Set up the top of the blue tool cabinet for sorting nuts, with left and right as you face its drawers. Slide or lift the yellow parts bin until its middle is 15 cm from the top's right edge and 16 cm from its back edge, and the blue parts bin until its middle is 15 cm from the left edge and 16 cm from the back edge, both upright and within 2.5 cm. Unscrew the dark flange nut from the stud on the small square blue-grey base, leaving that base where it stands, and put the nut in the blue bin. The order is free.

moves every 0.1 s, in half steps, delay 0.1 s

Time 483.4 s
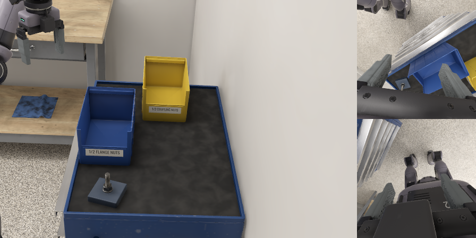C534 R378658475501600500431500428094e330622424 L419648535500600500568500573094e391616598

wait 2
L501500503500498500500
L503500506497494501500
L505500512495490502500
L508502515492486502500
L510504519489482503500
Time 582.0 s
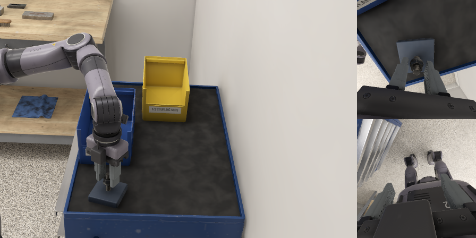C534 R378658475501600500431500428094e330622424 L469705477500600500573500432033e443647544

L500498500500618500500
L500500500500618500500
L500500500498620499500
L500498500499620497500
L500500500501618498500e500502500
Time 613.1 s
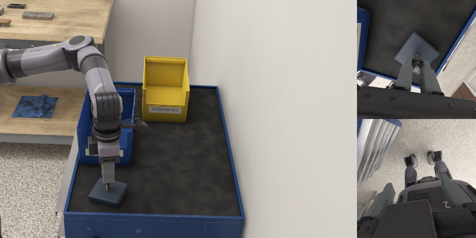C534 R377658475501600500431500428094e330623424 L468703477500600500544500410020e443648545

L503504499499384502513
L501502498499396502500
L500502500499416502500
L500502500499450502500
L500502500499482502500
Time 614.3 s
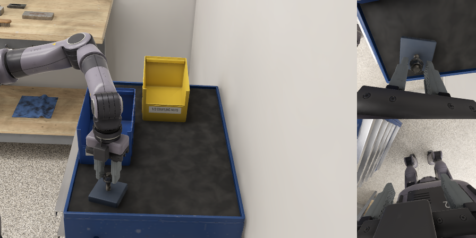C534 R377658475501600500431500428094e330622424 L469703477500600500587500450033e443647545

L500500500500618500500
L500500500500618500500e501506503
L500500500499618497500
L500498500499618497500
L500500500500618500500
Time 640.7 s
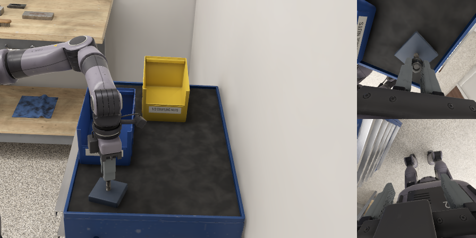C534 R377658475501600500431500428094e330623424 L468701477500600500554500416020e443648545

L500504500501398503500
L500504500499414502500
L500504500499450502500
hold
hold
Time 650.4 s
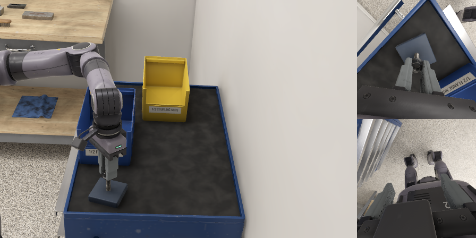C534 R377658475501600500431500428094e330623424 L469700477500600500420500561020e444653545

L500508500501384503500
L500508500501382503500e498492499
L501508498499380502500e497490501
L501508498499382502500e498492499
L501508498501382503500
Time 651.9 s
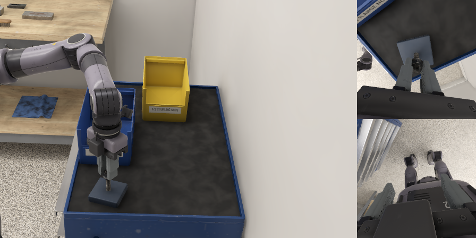C534 R377658475501600500431500428094e330623424 L469700477501600500588499453020e442647545

L500504500501450503500
hold
hold
hold
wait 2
L500500500498550499500
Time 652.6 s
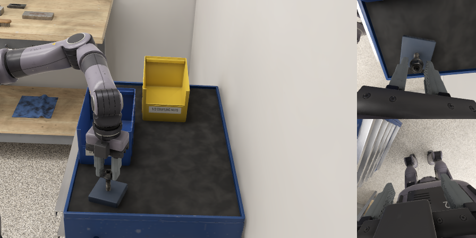C534 R378658475501600500431500428094e330623424 L469701477500600501596500473033e442646544

L500498500498600499500
L502500501500616500500
L500500500500618500500e501506503
L500500500498618499500
L500498500499620497500
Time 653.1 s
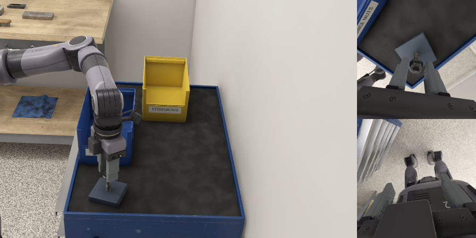C534 R378658475501600500431500428094e330622424 L468700477499600500537500407033e443649545

L500500500499618497500
L500500500500618500500
L500500500500618500500e500502500
L500498500500616500500
L500498500499618497500
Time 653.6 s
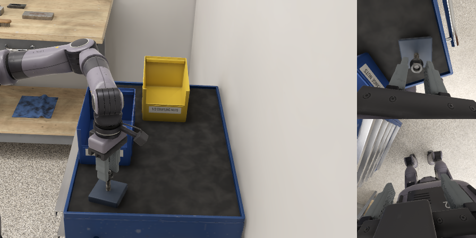C534 R378658475501600500431500428094e330622424 L469700477499600500432500427033e444650545

L500500500499618497500
L500500500500618500500
L500500500500618500500
L500500500500618500500
L500500500500618500500e499502502
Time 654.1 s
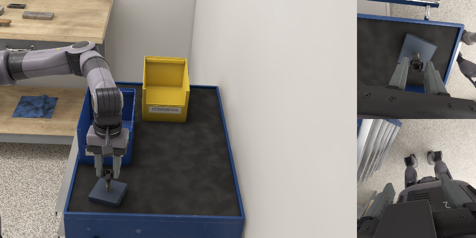C534 R378658475501600500431500428094e330622424 L468700477499600500404499529033e444653544

L500500500499618497500
L500500500499620497500
L502500501500618500500
L500500500500618500500
L500500500501618498500e500500500
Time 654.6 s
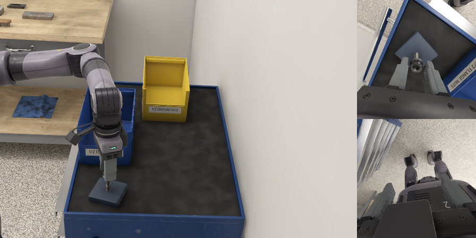C534 R378658475501600500431500428094e330623424 L469700477500600500484500599033e445655545

L500500500501614498467
L500500500500602500500
L500500500500576500500
L500500500500498500500
L500502500500422500500
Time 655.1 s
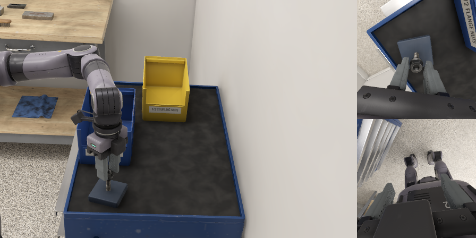C534 R378658475501600500431500428094e330622424 L469700477500600500564500577022e445655544

L500504500500390500500e498494504
L500506500499384502500
L500506500499380502500
L500508500499380502500
L500508500501380503500e497492501
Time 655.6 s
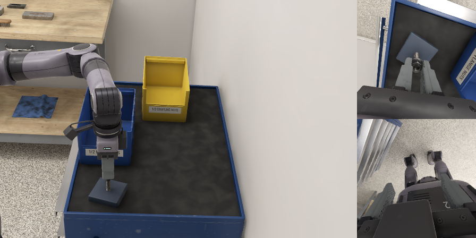C534 R377658475501600500431500428094e330622424 L469700477501600500465500594020e445654545

L500508500501382503500
L500508500499382502500
L500508500499380502500
L500508500501380503500
L500508500501382503500
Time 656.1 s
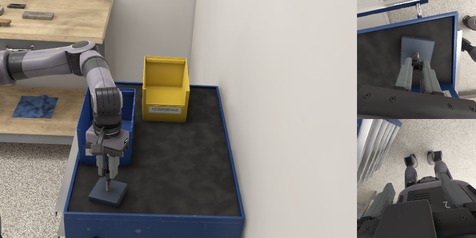C534 R377658475501600500431500428094e330623424 L469700477500600500400500510020e444652545

L500508500501382503500
L500508500501382503500e497490501
L500508500499380502500
L500508500501382503500
L500508500501382503500
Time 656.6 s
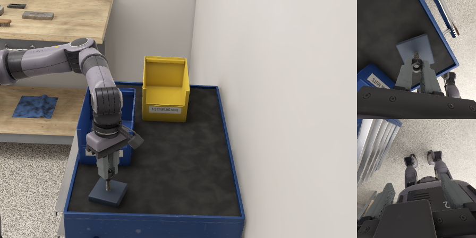C534 R377658475501600500431500428094e330623424 L469700477500600500448500415020e444650545

L500508500499382502500
L500508500499382502500
L500508500501380503500e496490498
L500506500501382503500e496488500
L500504500499384502513
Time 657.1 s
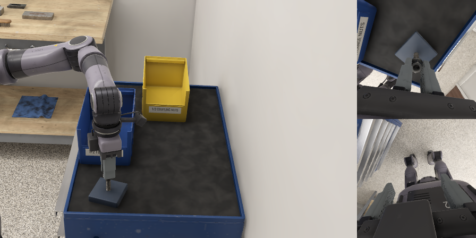C534 R377658475501600500431500428094e330623424 L469700477501600500554499416020e443648545

L500504500499396502500
L500504500499416502500
L500504500499450502500
hold
hold
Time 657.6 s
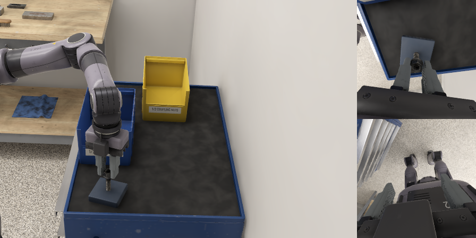C534 R378658475501600500431500428094e330623424 L469700477501600500596499473033e443647545

hold
L500500500500500500500
L500500500
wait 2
L500500500500550500500
L500498500501600498500
L500500500501616498500e501502498
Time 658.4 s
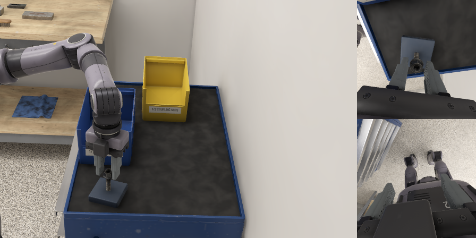C534 R377658475501600500431500428094e330623424 L469700477500600500587500450033e443648545

L498500499501618498500
L499498497501618498500
L500500500500618500500
L500500500500618500500
L500500500501618498500
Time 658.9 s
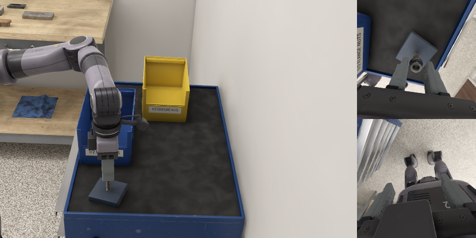C534 R378658475501600500431500428094e330623424 L468700477500600500493500400033e443650545

L500500500501618498500
L500500500500618500500e500502500
L500500500500618500500
L501498498498618499500
L500500500498618499500
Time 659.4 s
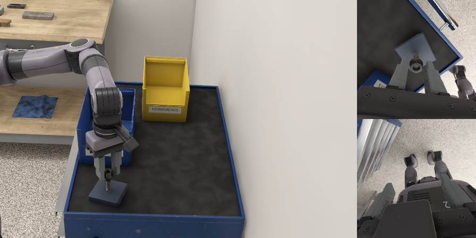C534 R378658475501600500431500428094e330623424 L468700477500600500407500463033e444652545

L502500501501618498500
L500500500501618498500
L498500499500618500500e500500500
L500500500500618500500
L500500500499618497500
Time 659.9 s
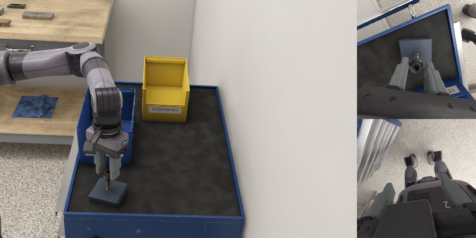C534 R378658475501600500431500428094e330622424 L468700477500600500426500567033e444653545

L500500500499618497500
L500500500500618500500
L500500500500618500500
L500500500501616498467
L502500501501604498500e499500502
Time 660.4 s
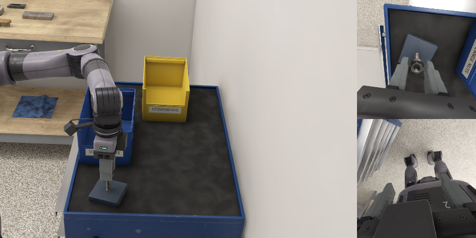C534 R378658475501600500431500428094e330623424 L468700477500600500528500596033e445655544

L500500500500576500500
L500500500500498500500
L500502500500422500500
L500504500500388500500
L500506500499382502500e499492502
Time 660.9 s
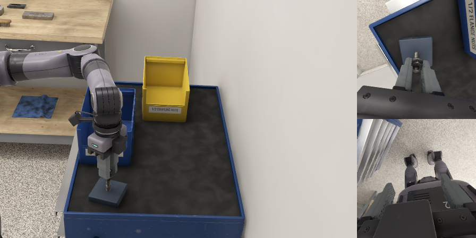C534 R377658475501600500431500428094e330622424 L468700477500600500531500595020e445655545

L498508499499382502500
L498508499501380503500
L498508499501382503500
L498508499499380502500
L498508499499382502500
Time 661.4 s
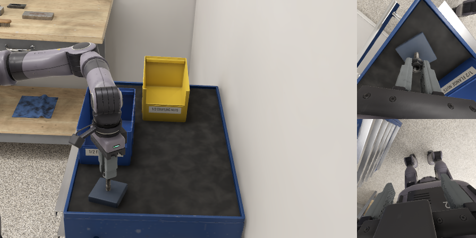C534 R377658475501600500431500428094e330622424 L468699477501600500428500570020e444653545

L498508499499382502500e498490499
L498508499499382502500
L498508499499382502500
L498508499499382502500
L498508499499382502500
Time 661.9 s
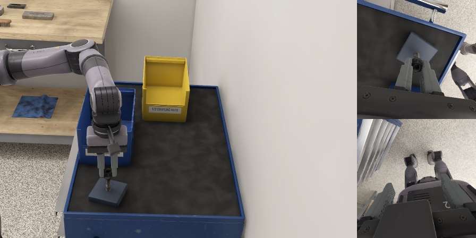C534 R377658475501600500431500428094e330623424 L468699477501600500406501466020e444651545

L498508499498380504500
L498508499498382504500
L500508500501382503500e496490498
L498508499501382503500e497490496
L498510499501380503500e497494501
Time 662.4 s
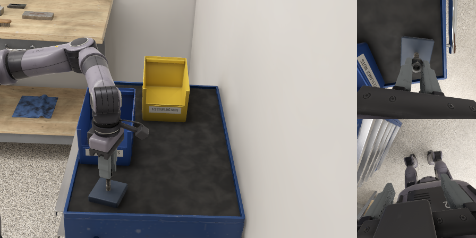C534 R377658475501600500431500428094e330623424 L468699477501600500489500401020e443649545

L498508499501380503500e498496499
L498506499498382504500e498492499
L498504499498384504513
L498504499501398503500
L498504499501416503500
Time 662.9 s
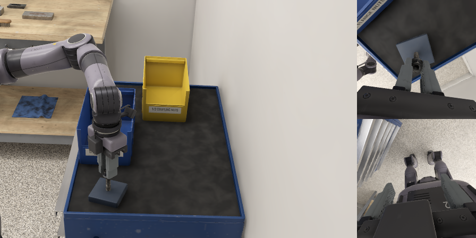C534 R377658475501600500431500428094e330623424 L469699477501600500584500445020e442647544

L498504499499450502500
hold
hold
hold
hold
hold
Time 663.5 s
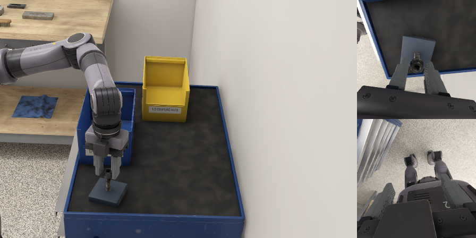C534 R378658475501600500431500428094e330623424 L468700477500600500596500473033e442646544

L502500501500548500500
L502500501500598500500
L500500500501616498500
L500500500501620498500
L500498500500620500500e501506503
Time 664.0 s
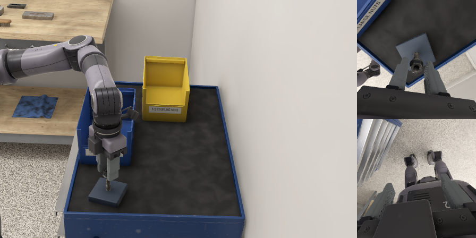C534 R377658475501600500431500428094e330623424 L468700477500600501547501412033e443649544

L500500500500618500500
L500500500498618499500
L500500500500618500500
L502498501500618500500e500502500
L501500498498620499500
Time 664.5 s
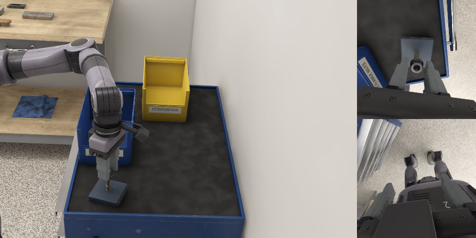C534 R378658475501600500431500428094e330623424 L469699477500600501441500419033e444650544

L501500498499618497500
L500500500501618498500
L500500500501620498500
L500500500500618500500
L499500502500618500500e501502503
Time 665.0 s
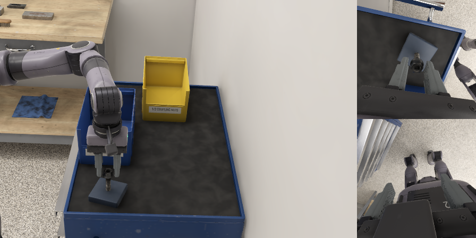C534 R377658475501600500431500428094e330623424 L469699477500600500402500518033e444653544

L502500501500618500500
L500500500498618499500
L500500500499618497500
L500500500501618498500
L500500500501620498500e500498496
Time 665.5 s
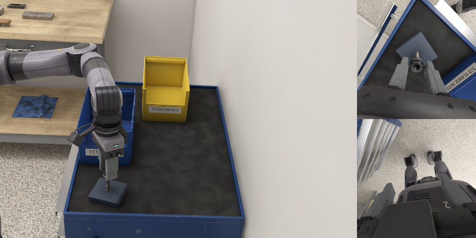C534 R377658475501600500431500428094e330622424 L469699477500600500473500596033e445654545

L500500500500618500500
L500500500500614500467
L500502500500604500500
L500500500501576498500
L500500500500498500500
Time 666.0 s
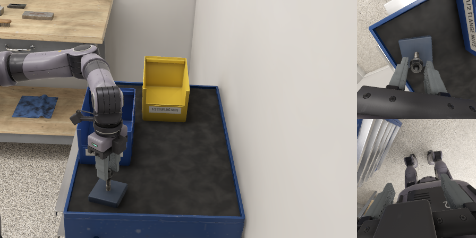C534 R378658475501600500431500428094e330623424 L469699477500600500564500577032e445655545

L500500500500422500500
L500502500500388500500
L500506500499382502500e499492502
L500506500499382502500
L500506500499380502500
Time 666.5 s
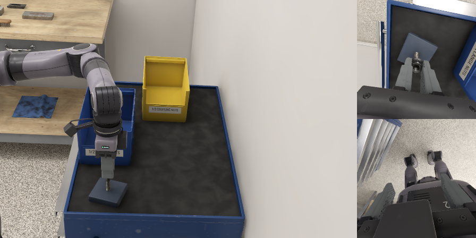C534 R377658475501600500431500428094e330623424 L469699477501600500476500597020e444654545

L500506500499380502500
L501506498501382503500
L501506498499382502500
L501506498499382502500e498494504
L501506498499382502500
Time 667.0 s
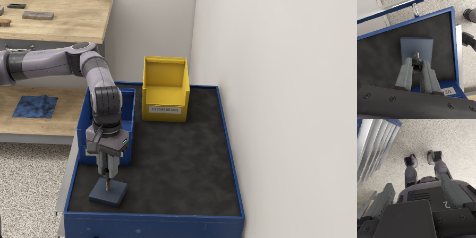C534 R377658475501600500431500428094e330623424 L469699477500600500402500520020e444652545

L501506498499382502500
L501508498499382502500
L501508498499382502500e497490501
L501508498499382502500
L501508498501380503500
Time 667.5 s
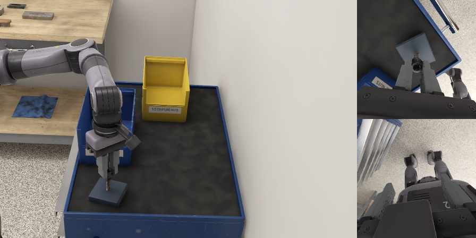C534 R377658475501600500431500428094e330623424 L468699477501600500439500421020e444650545

L501508498501382503500
L501508498499382502500
L501508498499382502500
L501508498501382503500
L500506500501382503500e496488498
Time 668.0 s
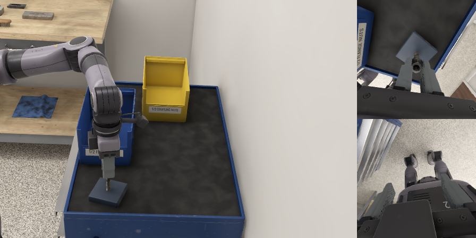C534 R377658475501600500431500428094e330623424 L469699477500600500544500410020e443649544

L500504500499384502513
L500502500499396502500
L500502500499414502500
L500502500499450502500
L501500498500482500500
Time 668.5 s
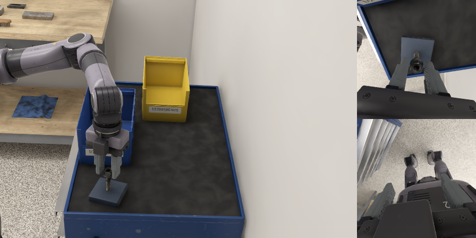C534 R378658475501600500431500428094e330623424 L468699477500600500596500473033e442647545

hold
L500500500
hold
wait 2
L500500500500550500500
L500500500500600500500
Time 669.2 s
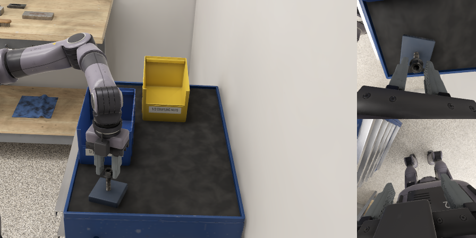C534 R377658475501600500431500428094e330623424 L469699477500600500595500469033e443647545

L500500500500616500500
L500500500501620498500e501504498
L500500500501620498500
L500498500501618498500
L500500500500618500500
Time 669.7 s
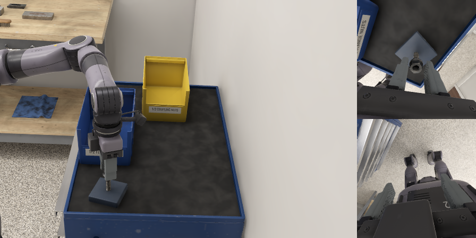C534 R377658475501600500431500428094e330623424 L469699477500600501515501401033e443649544

L499500502500618500500
L500500500500618500500
L500500500498618499500e502500501
L500500500499618497500
L500498500499618497500
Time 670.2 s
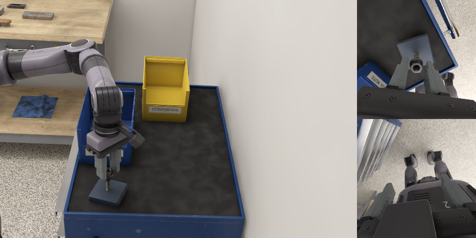C534 R378658475501600500431500428094e330622424 L469699477500600500418500443033e444651545

L500500500501618498500
L500500500500618500500
L500500500500618500500
L500500500501618498500
L500500500501618498500e500500500
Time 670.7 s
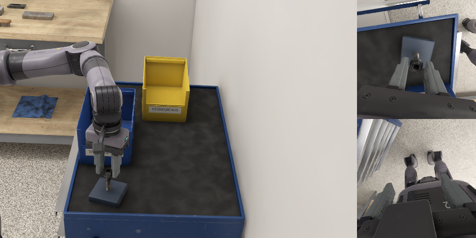C534 R378658475501600500431500428094e330622424 L469699477500600500413501549033e444653545

L500500500500618500500
L500500500500618500500
L500502500500618500500
L500500500501618498500
L500500500499616497467
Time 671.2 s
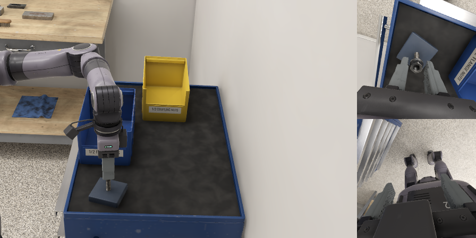C534 R378658475501600500431500428094e330622423 L468699477500600500505500600033e445655545

L500500500500606500500e499502502
L500500500500578500500
L499500497500500500500
L500500500500424500500
L500504500500388500500
